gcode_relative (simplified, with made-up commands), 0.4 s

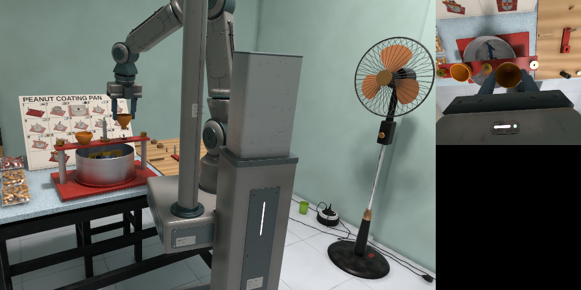R 367 271 239, 13 4 -99, 25 -97 0, 54. Base. Camera -785 360 489, 89 -36 -29, -35 -93 7

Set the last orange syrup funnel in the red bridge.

G91 G1 X0.3 Y-0.5 Z-25.8 A0.0 B0.0 C0.0 S44.2
